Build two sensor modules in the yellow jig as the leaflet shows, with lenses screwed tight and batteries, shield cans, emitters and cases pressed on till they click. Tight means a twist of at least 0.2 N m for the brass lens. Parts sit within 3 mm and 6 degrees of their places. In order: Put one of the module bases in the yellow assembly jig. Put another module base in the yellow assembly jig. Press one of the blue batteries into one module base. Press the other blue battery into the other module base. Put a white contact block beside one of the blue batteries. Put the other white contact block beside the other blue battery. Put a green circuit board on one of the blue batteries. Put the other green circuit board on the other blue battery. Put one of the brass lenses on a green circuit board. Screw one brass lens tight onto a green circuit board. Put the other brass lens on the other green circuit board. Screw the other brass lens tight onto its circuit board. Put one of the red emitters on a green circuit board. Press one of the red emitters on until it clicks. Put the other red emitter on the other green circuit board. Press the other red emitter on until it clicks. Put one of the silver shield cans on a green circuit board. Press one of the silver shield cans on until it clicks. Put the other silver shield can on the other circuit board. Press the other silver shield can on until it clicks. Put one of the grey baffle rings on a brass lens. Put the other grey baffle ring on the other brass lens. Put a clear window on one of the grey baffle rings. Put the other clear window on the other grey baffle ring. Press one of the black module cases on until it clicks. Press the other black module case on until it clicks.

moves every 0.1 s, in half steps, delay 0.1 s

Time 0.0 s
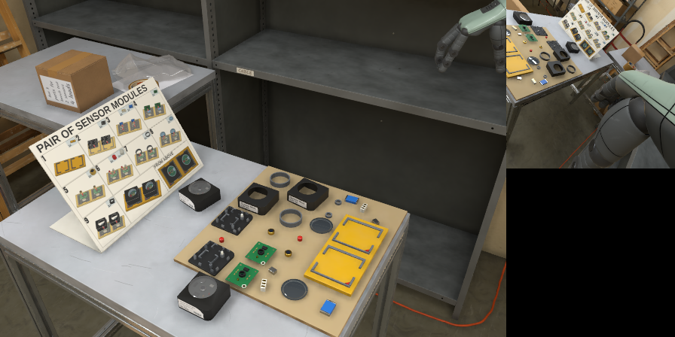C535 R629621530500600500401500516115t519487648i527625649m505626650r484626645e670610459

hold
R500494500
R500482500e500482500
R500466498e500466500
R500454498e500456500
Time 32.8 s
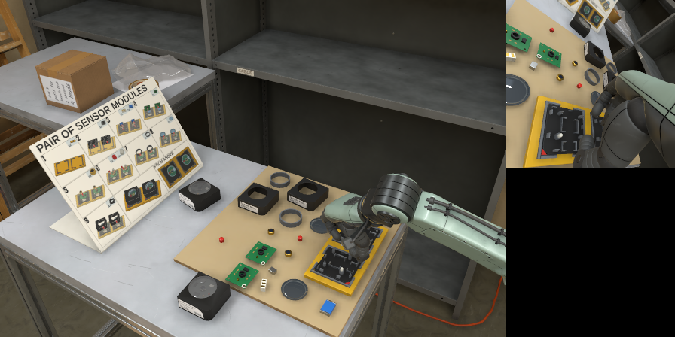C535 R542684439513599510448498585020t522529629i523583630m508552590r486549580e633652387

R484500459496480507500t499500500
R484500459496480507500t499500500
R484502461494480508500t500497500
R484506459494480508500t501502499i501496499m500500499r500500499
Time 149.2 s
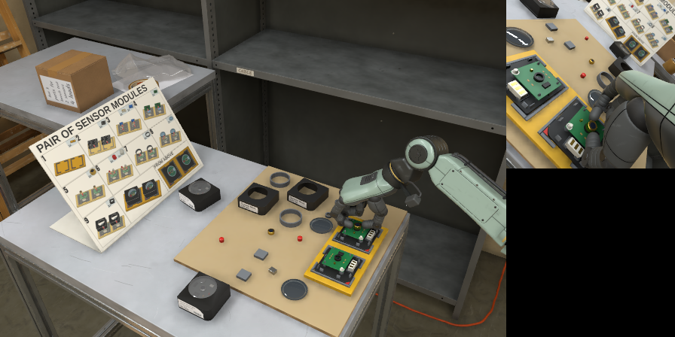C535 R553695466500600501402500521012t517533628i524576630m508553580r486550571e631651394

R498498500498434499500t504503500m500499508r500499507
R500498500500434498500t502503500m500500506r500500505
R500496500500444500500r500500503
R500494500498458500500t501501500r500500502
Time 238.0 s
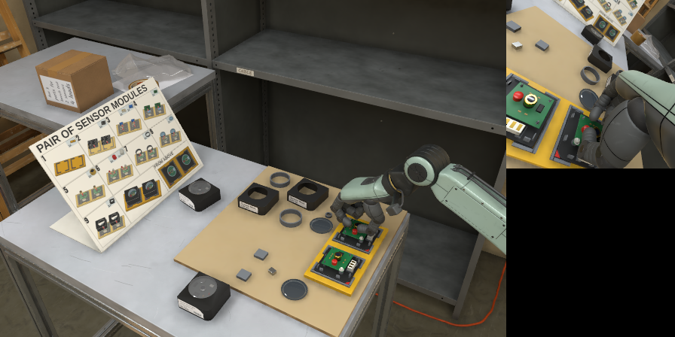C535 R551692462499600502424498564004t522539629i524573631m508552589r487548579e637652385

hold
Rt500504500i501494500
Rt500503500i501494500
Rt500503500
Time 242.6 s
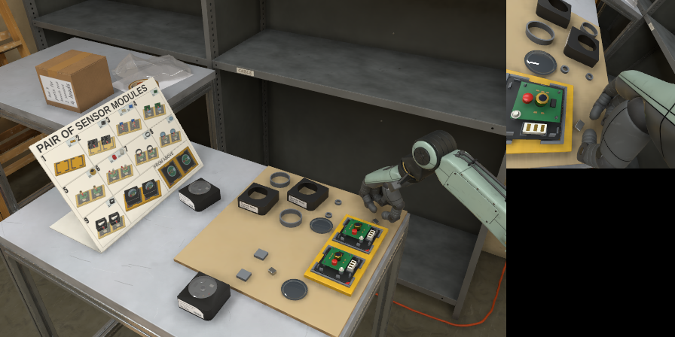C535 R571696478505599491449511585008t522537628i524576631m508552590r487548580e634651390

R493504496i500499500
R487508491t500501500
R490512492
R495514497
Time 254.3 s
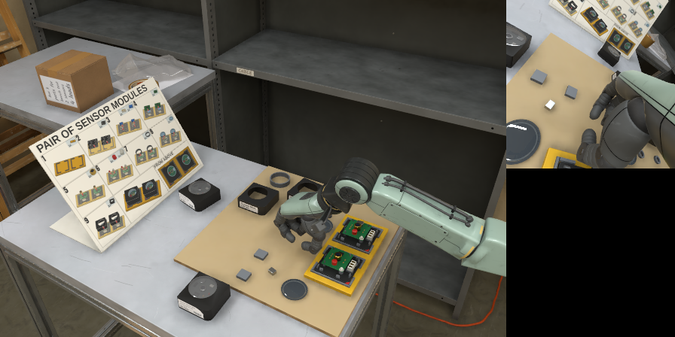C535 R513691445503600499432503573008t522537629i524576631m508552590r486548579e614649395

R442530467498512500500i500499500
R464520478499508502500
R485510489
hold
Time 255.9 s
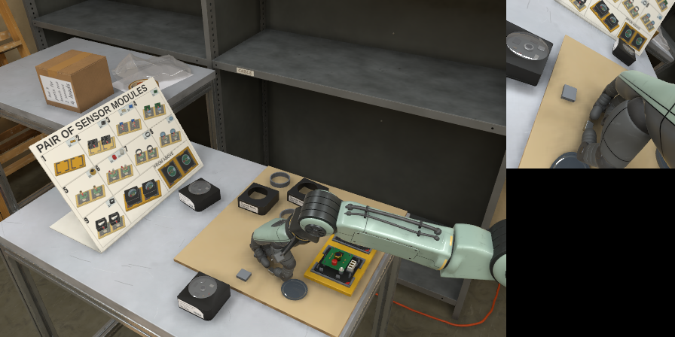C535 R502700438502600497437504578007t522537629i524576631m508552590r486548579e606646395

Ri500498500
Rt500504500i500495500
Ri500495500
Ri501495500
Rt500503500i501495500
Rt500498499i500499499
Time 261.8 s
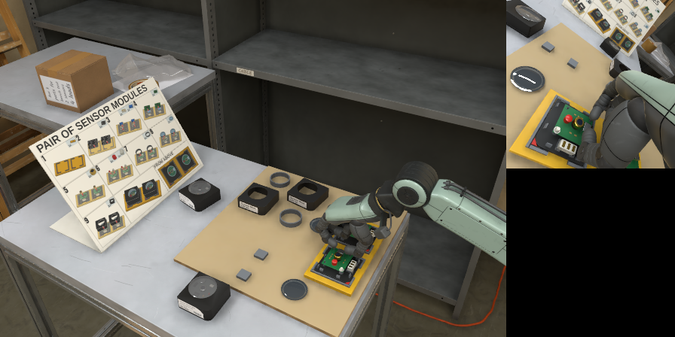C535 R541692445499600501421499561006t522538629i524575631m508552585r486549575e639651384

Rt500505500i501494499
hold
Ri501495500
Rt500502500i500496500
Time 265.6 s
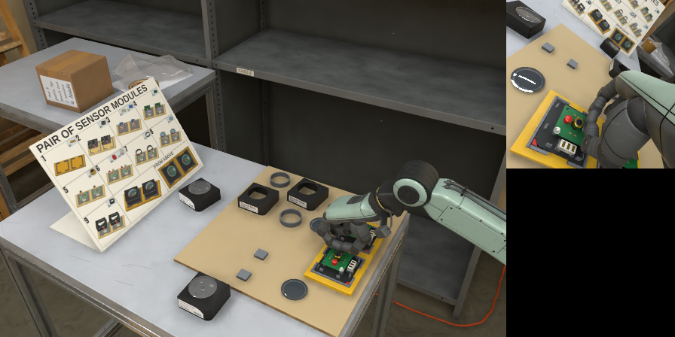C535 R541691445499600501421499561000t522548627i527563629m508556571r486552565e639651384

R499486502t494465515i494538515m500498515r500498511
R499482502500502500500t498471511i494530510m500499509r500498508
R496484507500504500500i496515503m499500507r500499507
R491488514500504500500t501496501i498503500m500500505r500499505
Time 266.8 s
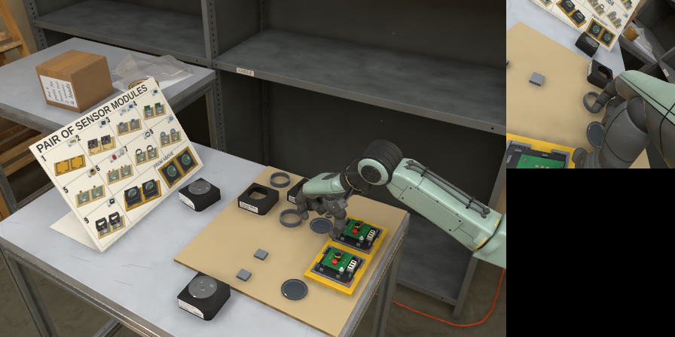C535 R529686462499600501435499576044t520513644i519599645m508553589r486549580e623650395

R465502550502516501500
R464504548500516500500
R466510547502516500500
R469516542502516500500
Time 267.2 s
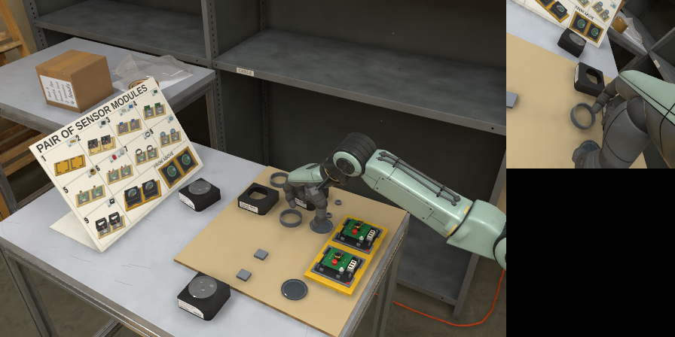C535 R520688475500600501446499584043t520513644i519599645m508553589r486549580e611647404

R474518535502512501500
R478516530502510501500
R486512518
R492506510500504500500
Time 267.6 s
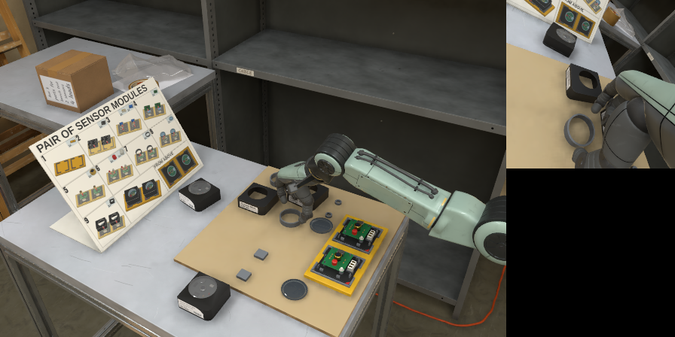C535 R516691481500600501452499588043t520513644i519599645m508553589r486549580e605644407

hold
hold
R500502500
R500504500
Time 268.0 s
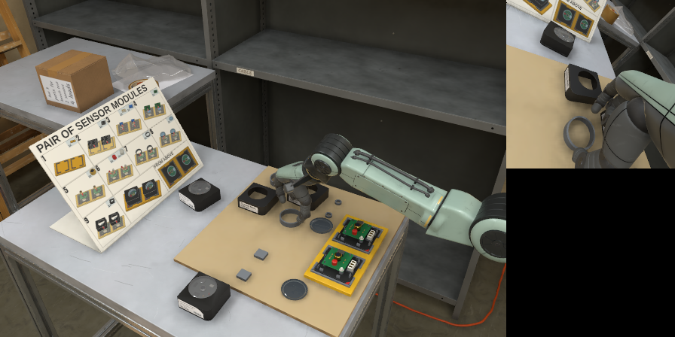C535 R515692482500600501454499589043t520513644i519599645m508553589r486549580e604644408

R500506500
R500508498
R500510498
R500514500
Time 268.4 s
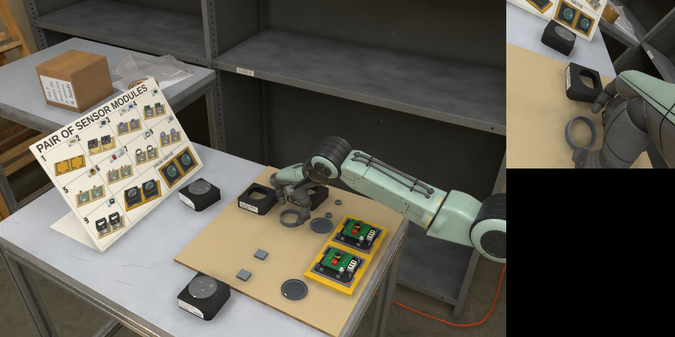C535 R515693482500600501453499588043t520513644i519599645m508553589r486549580e604644408

R500516500
R500516500
R500514500
hold
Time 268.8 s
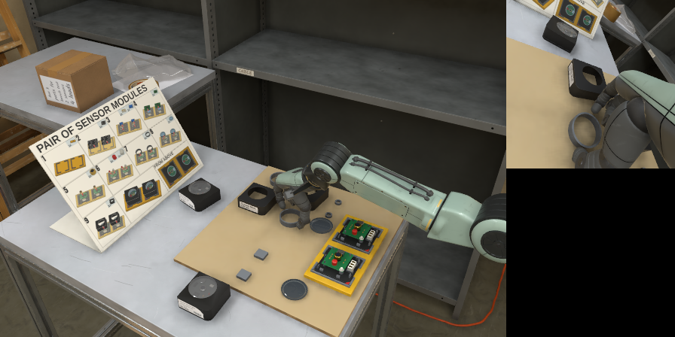C535 R515697482500600501453499588043t520513644i519599645m508553589r486549580e604644408

hold
hold
R500502500t500504494i500496494
R500504500t502508487i502493488
R500506500t502509487i502491486
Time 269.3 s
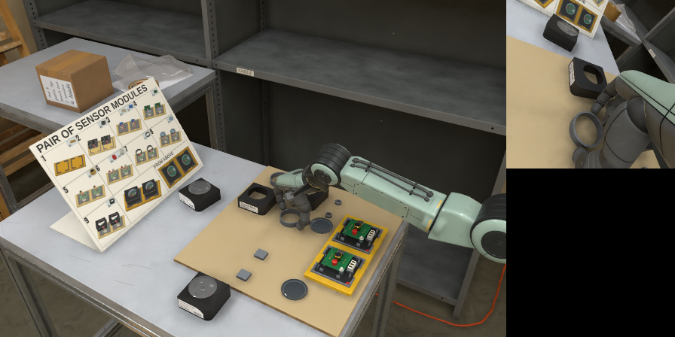C535 R515698482500600501453499589041t520515642i520597644m508553589r486549580e604644408

R500506500t501504492i501496492
R500504500t500502499i500501501
R500504500t500501503i500499503m500500499r500500499
Rt500502503i500497502m500500496r500500497
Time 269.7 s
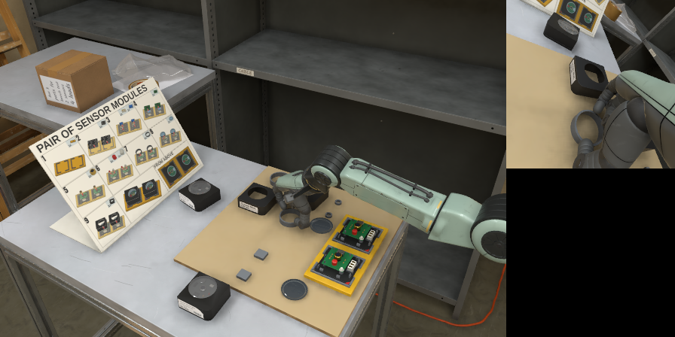C535 R515699482500600501453499589031t521522631i521591633m508553589r486549580e604644408

R500502500r500500496
R500496500500500500500m500500496
R502484500t500502500m500500496r500500497
R515464494500498500500t500503498i501498498r500501497
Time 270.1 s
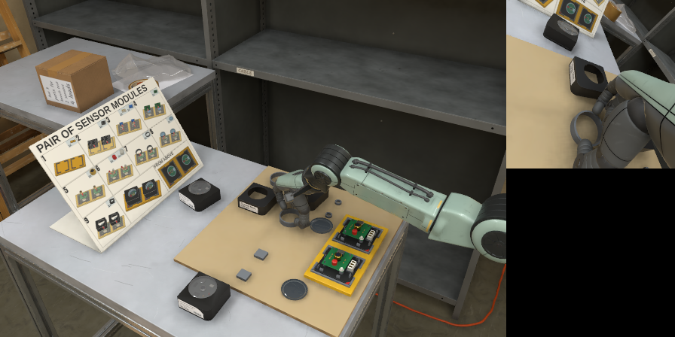C535 R515698482499600501454498589030t521522633i521590634m508553585r486549576e604644408

R534448486i501497498m500500497r500501497
R559452473500498500500t500504498m500500497r500501497
R582464466500496500500t500505499i500495499m500500497r500501497
R595482460500494500500i500495498m500500497r500501497
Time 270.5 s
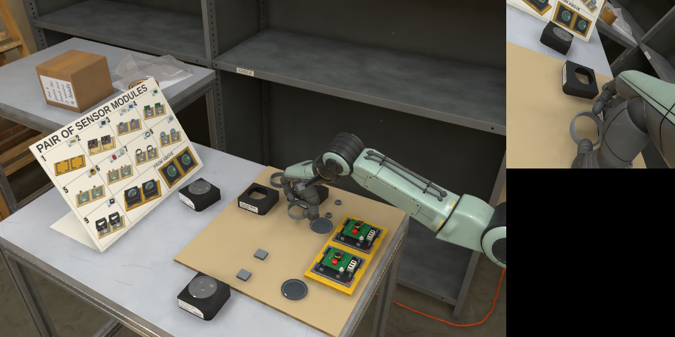C535 R522689479499600502452498588030t521522632i522590633m508553581r486550572e611647404

R599494457500494498500m500501497r500501497
R597500458500496498500
R590502462498496499500t501506498m500501498r500501498
R569506471498496499500
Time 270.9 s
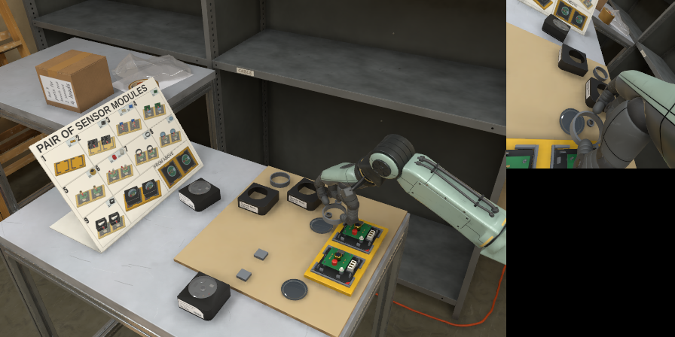C535 R543686470498600503449497586030t521522632i521590633m508554577r486551568e628651392

R543508481
R520512491
R506516499
R500512500
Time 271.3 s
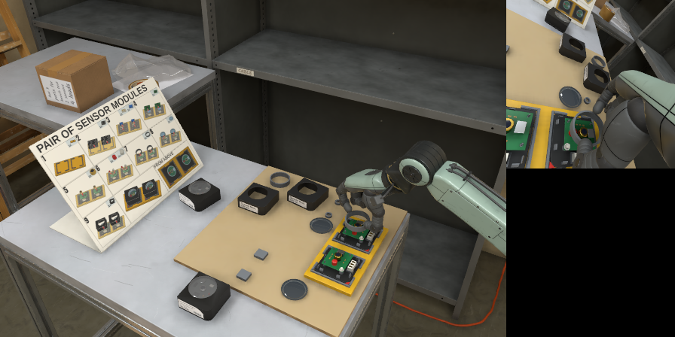C535 R554687465499600502447498585031t522523632i521590633m508554576r486552567e637652385

R500504500
hold
hold
R500502500
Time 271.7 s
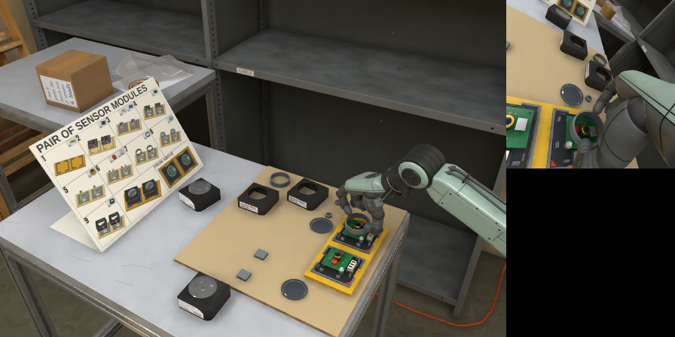C535 R554689465499600501447498585031t522523632i521590633m508554576r486552567e637652385

R498506500
hold
R500504500
R500506500
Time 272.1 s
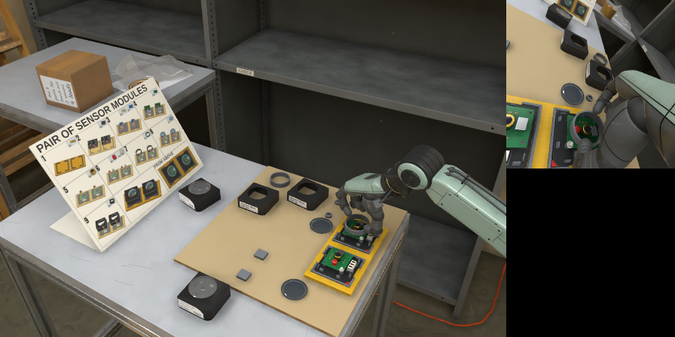C535 R554690465499600501447498585031t522523632i521590633m508554576r486552567e637652385

R500508500
R500510500
R500510500
R500506500
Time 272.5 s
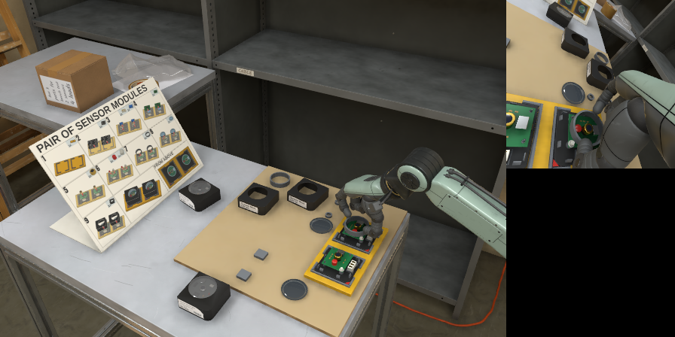C535 R554692465499600502447498585031t522523632i521590633m508554576r486552567e637652385

hold
hold
R500502500t500503499i501497499
R500498500t500500501i500499500
R500496500t500499501i500501501
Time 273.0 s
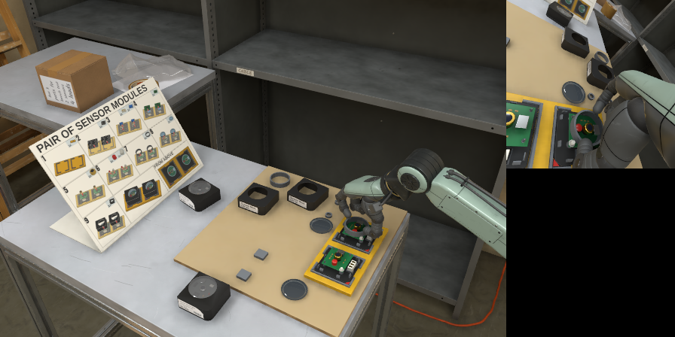C535 R554692465499600502447498585031t522522631i522590632m508554576r486552567e637652385

R498494500t499499502i499501502
R500494500t499498504i499502504m500500501r500499501
R500492500t497494509i498505509m500499506r500498506
R500486500t497494508i499506508m500500507r500497508
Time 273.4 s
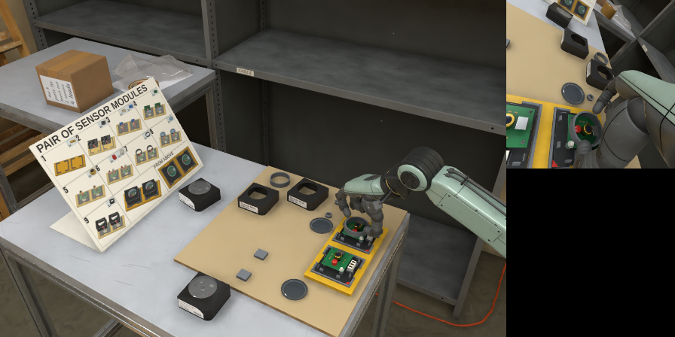C535 R554690465499600501447498585034t521520635i521592636m508554577r486551568e637652385

R499480502t497496505i499504505m500500507r500497508
R497480505m500500507r500499506
R492482510t501500501m500499506r500500504
R477490530500504500500t502499500
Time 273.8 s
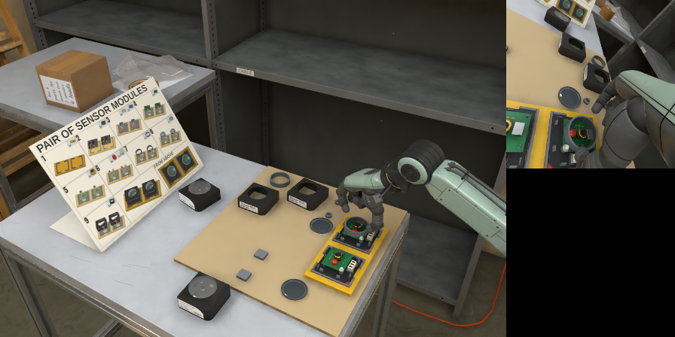C535 R553686466499600502447498585041t518515642i519598643m508553587r486548578e636652386

R459496553500508500500
R445500571500510500500m500500501r500500501
R437500581500512500500
R436498584502512500500
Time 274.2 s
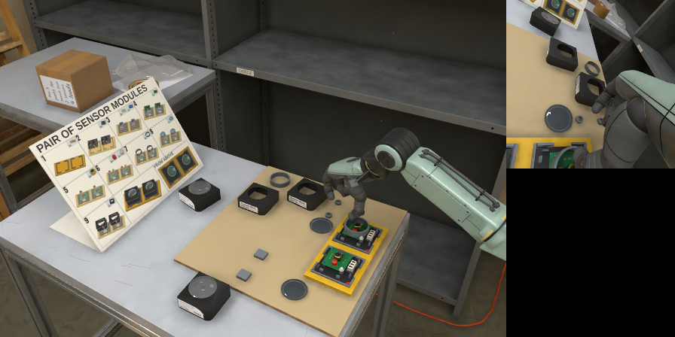C535 R544686479499600501453499588042t520514642i519598643m508553589r486548580e626651395

R434498586502512500500
R434498586502512500500
R436498585502512501500
R437500581502512501500
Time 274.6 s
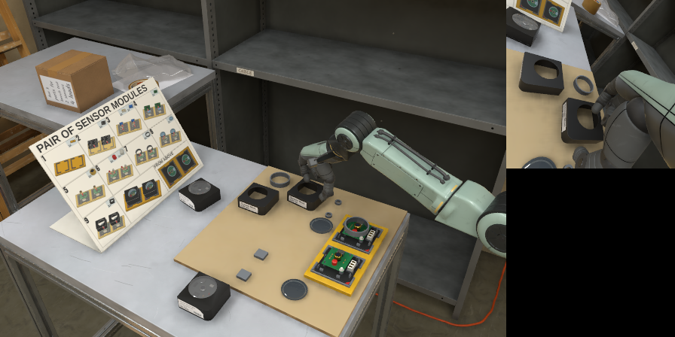C535 R529686498500600501461499592042t520514642i519598643m508553590r486548580e609645411

R441502578502512501500
R449506568502510501500
R458514556502508501500
R460520549502506501500
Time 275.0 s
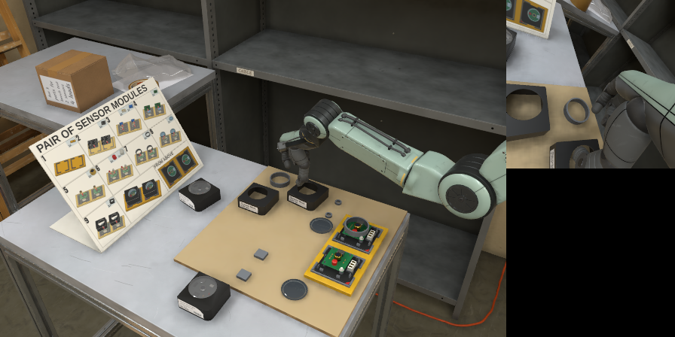C535 R517687514500600501469499595042t520514642i519598643m508553590r486548580e595634426

R467520543502506501500
R473520533
R482516521502502501500
R494506508
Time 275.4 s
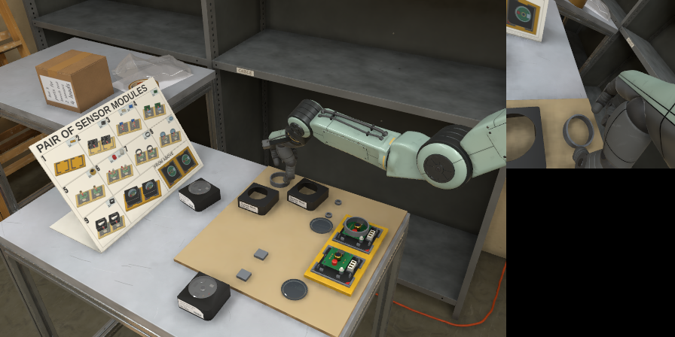C535 R510691523500600501472499596042t520514642i519598643m508553590r486548580e585623435

hold
hold
Ri500500501
R500504500t499499502i500501502
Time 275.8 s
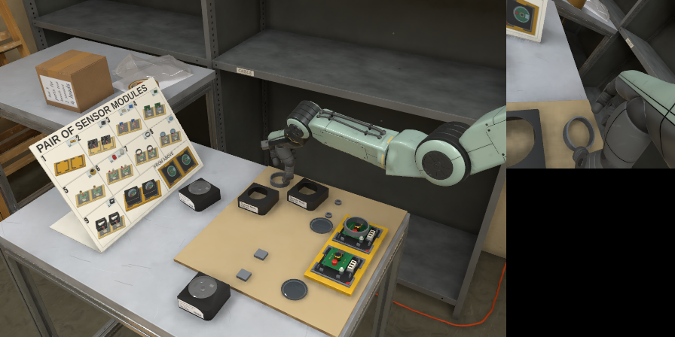C535 R510692523500600502472498596042t520514642i519598643m508553590r486548580e585622436

R500508500
R500510498t500500502
R500510498
R500514500
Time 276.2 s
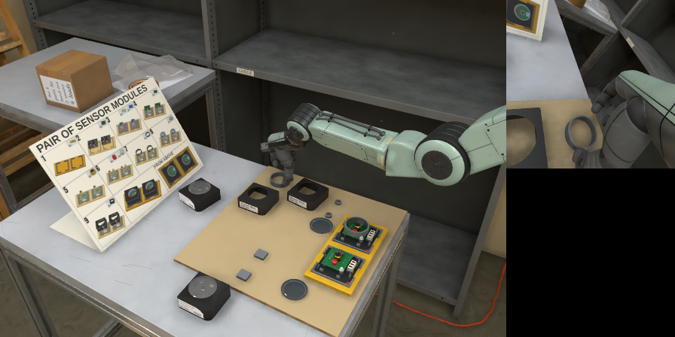C535 R510693523500600502472498596043t519513644i519599645m508553590r486548580e584622436

R500514500
R500516500
R500514500
R500508500
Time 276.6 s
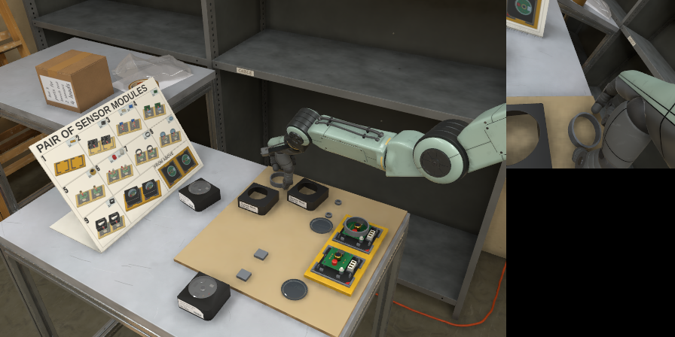C535 R510697523500600502472498596043t519514644i519599645m508553590r486548580e584621436

hold
Rt498500500
hold
Rt500501497i500498497
R500502500t502505490i501495491
R500504500t503508485i502492486
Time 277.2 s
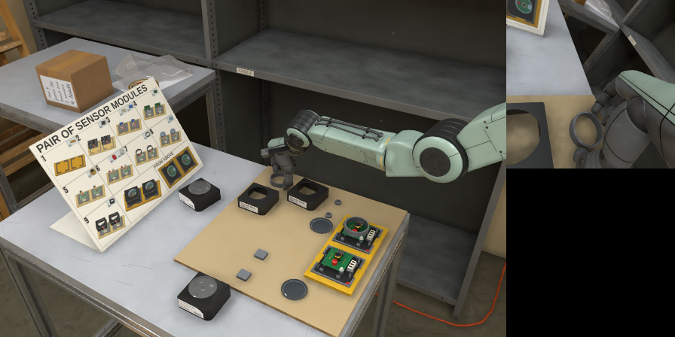C535 R510698523500600502472498596041t519515643i519597643m508553590r486548580e584621436

R500504500t502504492i502496492
R500504500t501504494i501496495
R500504500t500501501i500499500
R500504500t500503500i500497499m500500498r500500498
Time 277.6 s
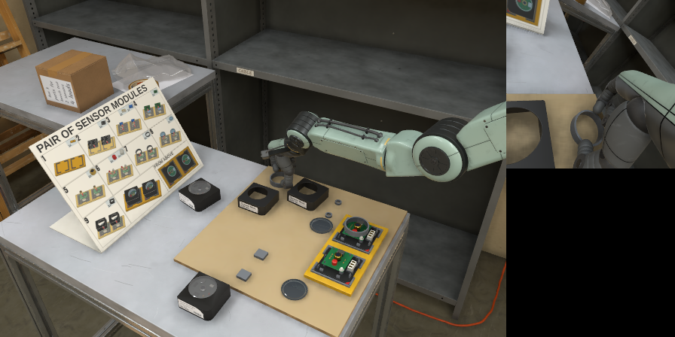C535 R510699523500600502472498596031t521522631i522590632m508553590r486548580e583620437

Rt500503501m500499496r500500496
hold
R500496500m500500496r500500496
R501484498m500500496
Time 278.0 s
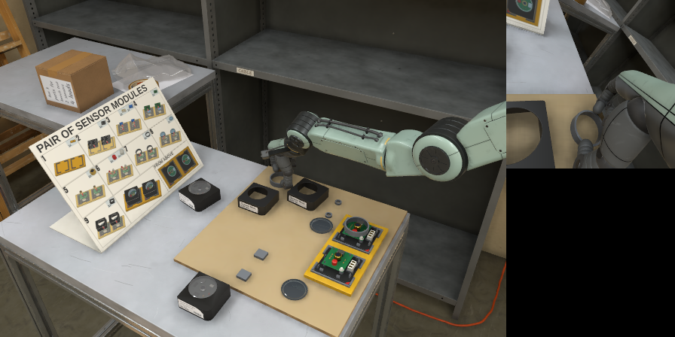C535 R510698523500600502472498596030t521522632i522590632m508552586r486548576e583620437

R503464489t500504499i500496499r500501497
R510450473500498500500m500500497r500501497
R516456457500496500500t501505498i501495498m500500497r500501497
R521468441500494500500t501506498i501494498m500500497r500501497
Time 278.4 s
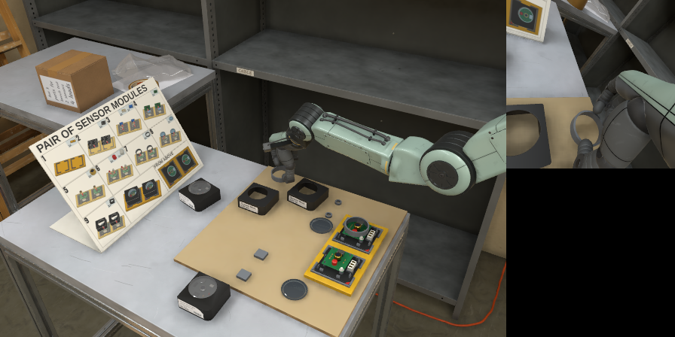C535 R511690519499600502471498596030t521522632i522590632m508552581r486549572e587625433

R523478435500494498500t500506498m500500497r500501497
R528488421498492499500m500501497
R533496408498490499500r500501498
R538502400498490499500
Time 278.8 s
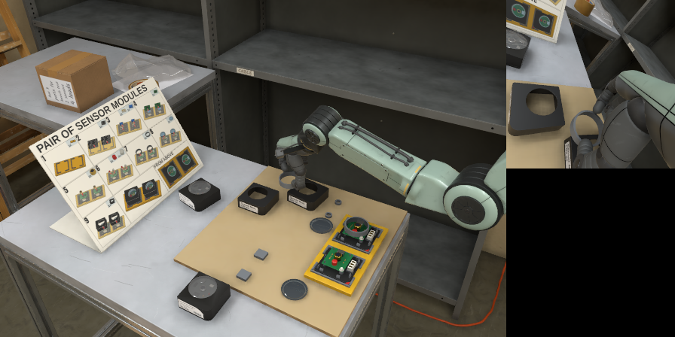C535 R517686503499600502466498594031t521522631i522590632m508553577r486551569e596636421

R537502398498490499500m500501499r500501499
R536502401498490499500
R536502401498490499500
R536502401500490498500
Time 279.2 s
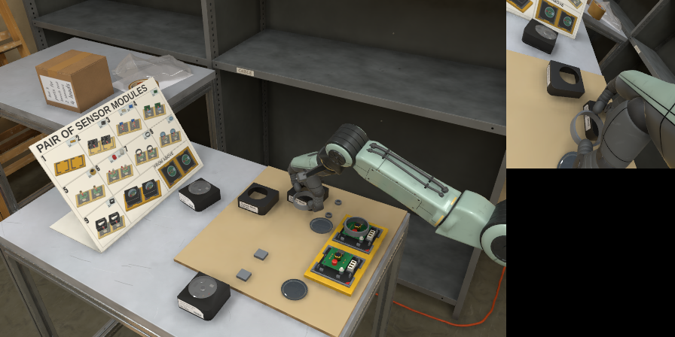C535 R526686478499600502458498591031t521522631i522590632m508554576r486552568e612647403

R536502403500490498500
R536502401498490500500
R536502401498492499500
R535502405498492499500
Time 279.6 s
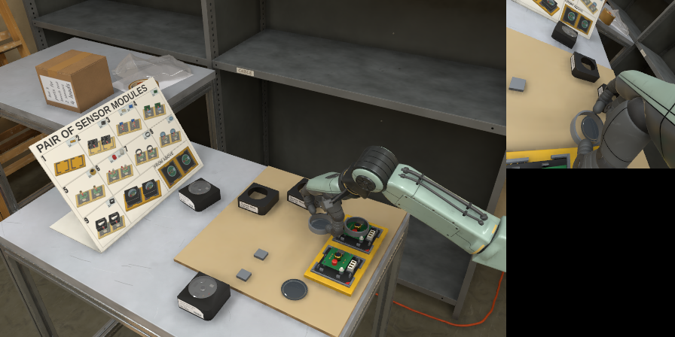C535 R533686456499600503452497588031t521522631i522590632m508554576r486552568e626651391

R532504412498490499500
R525506434
R515510459498496499500
R506514482
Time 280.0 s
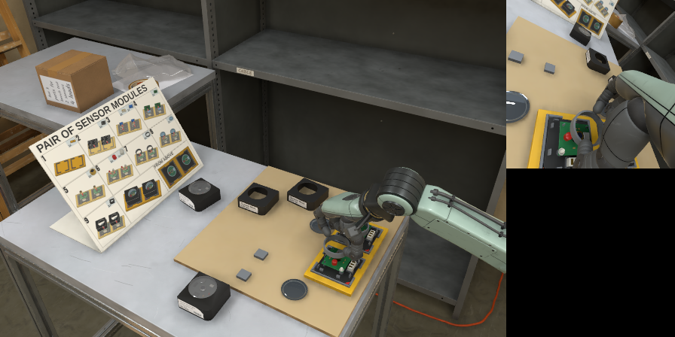C535 R538686442499600503448497585031t521522631i522590632m508554576r486552568e635652387

R501516496
R500512500498500500500
hold
hold
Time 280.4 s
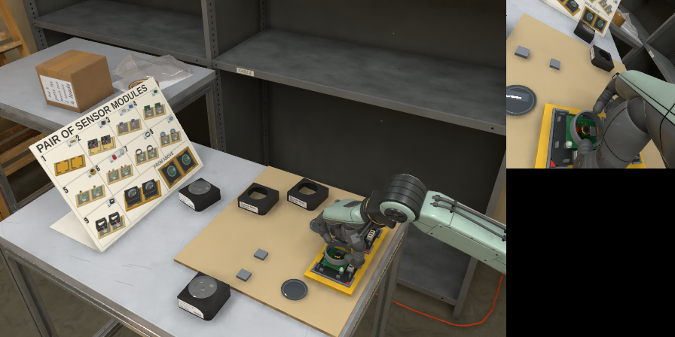C535 R539689441499600502447498585031t521522631i522590632m508554576r486552568e637652386

hold
R498504500
R498506500
R500504502
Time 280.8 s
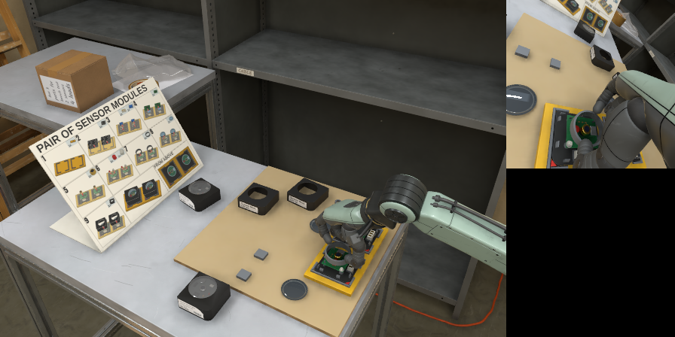C535 R539689441499600501447498585031t521522631i522590632m508554576r486552568e637652386

R500504500
R500506500
R500508500
R500510500
